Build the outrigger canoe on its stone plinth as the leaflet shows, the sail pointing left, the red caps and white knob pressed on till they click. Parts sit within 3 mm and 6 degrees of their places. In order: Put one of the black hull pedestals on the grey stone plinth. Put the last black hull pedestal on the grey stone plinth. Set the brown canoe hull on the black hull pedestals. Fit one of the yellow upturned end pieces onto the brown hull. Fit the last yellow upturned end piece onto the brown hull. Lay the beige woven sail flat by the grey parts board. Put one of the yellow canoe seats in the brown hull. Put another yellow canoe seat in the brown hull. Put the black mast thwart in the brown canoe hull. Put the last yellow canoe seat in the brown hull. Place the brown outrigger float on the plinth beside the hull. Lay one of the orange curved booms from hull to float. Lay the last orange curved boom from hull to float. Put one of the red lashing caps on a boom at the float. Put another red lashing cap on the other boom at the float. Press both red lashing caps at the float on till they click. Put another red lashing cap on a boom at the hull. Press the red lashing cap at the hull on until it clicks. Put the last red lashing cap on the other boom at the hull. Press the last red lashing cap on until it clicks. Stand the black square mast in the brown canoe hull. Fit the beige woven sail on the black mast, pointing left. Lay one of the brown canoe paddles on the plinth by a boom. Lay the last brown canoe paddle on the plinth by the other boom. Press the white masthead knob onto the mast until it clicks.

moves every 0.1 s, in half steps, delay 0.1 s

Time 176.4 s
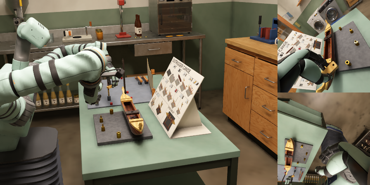C519 R464580482511520597459590486020t513523605i520555605m505556605e396565437 L462621626501600499435501576016t513477605i520447606m506448605e390589688

L552504420499536498500
L550502419499536498500
L546502418501534498500
L544504417501534498500
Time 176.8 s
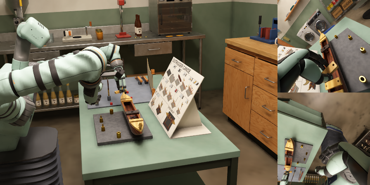C519 R464580482511520597459590486020t513523605i520555605m505556605e396564437 L472622611501600499456502590016t513477605i520447606m506448605e406593680

L543512421499534498500
L531526438499528496500
L521534458501522496500
L510534480501514498500
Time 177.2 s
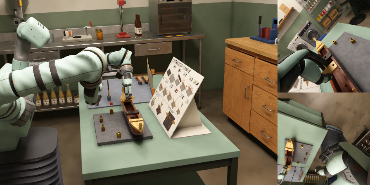C519 R465580482511520597459590486020t513523605i520555605m505556605e396564437 L481627595502600499478501598016t513477605i520447606m506448605e422598665

L501528496
L497516503
hold
hold
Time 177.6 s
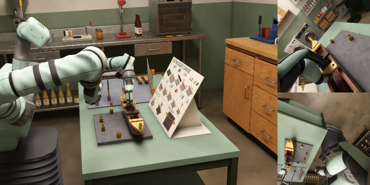C519 R464580482511520597460590486020t513523605i520555605m505556605e396564437 L482632593502600499482501598016t513477605i520447606m506448605e424602662

hold
hold
hold
L497496503
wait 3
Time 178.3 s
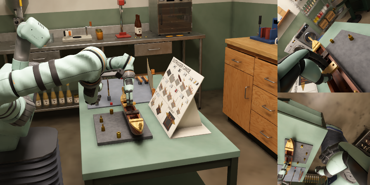C519 R464580482511520597459590486020t513523605i520555605m505556605e396564437 L482632593502600499482501598016t513477605i520447606m506448605e424602662

L499496502500502506500
L501496502498504512500
L499500502500502508500
L498504501
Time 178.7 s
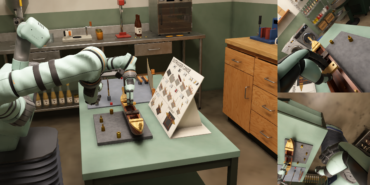C519 R464580482511520597459590486020t513523605i520555605m505556605e396564437 L482632593497600498484501599016t513477605i520447606m506448605e425602661

L497504503
L497506503
L498506501
L498506499
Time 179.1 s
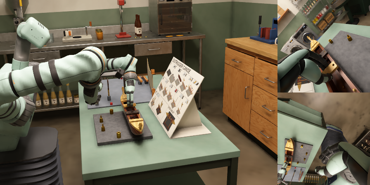C519 R464580482511520597459590486020t513523605i520555605m505556605e396564437 L482634594496600499484500599016t513477605i520447606m506448605e425603660

L498508501
L498506501
L498502501
hold
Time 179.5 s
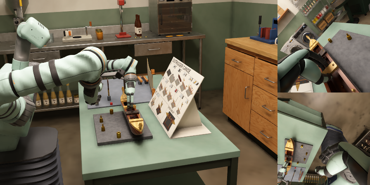C519 R464580482511520597459590486020t513523605i520555605m505556605e396564437 L482636594496600499484500599016t513477605i520447606m506448605e425604660

hold
Lt500495499i500502499m499502500
Lt500498500i500501500m500501500
Lt500501500i500499500m500499500
Lt500501500i500499500
Lt500502500i500498500m500498500
Lt500502500i500497500m500497500
Lt500505500i500493500m500494500
Lm500494500
